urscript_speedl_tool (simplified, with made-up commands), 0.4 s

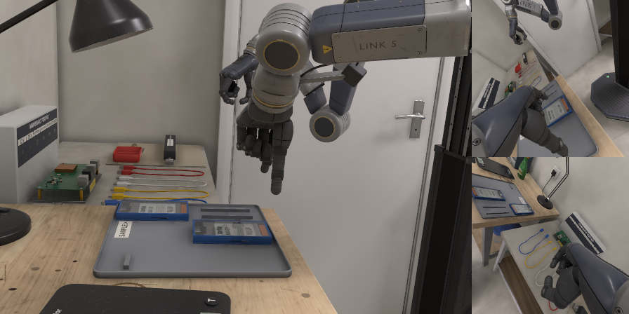R 9 141 1259, 0 100 0, -83 0 -56, 8, tips 18 30 106, 18 63 108, 7 43 74, -10 40 66, -21 39 60. L 65 186 718, 0 100 2, 9 2 -100, 69, tips 15 11 124, 15 -104 124, 6 -43 74, -10 -40 66, -22 -39 60. Base. Camera 1224, 1 22 98, 100 -6 0

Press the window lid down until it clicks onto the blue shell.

right: speedl(in_tool([0.000, 0.000, 0.000, 0.00, 0.00, 0.00]), a=5)
right: rq_move(233)
right: set_thumb([0.000, 0.000, 0.000])
right: set_index([0.000, 0.000, 0.000])
right: set_middle([0.000, 0.000, 0.000])
right: set_ring([0.000, 0.000, 0.000])
right: set_little([0.000, 0.000, 0.000])
left: speedl(in_tool([-0.002, -0.002, 0.001, 0.00, 0.00, 0.00]), a=5)
left: rq_move(73)
left: set_thumb([0.000, 0.000, 0.000])
left: set_index([0.000, 0.000, 0.000])
left: set_middle([0.000, 0.000, 0.000])
left: set_ring([0.000, 0.000, 0.000])
left: set_little([0.000, 0.000, 0.000])
set_base([0.000, 0.000, 0.000])
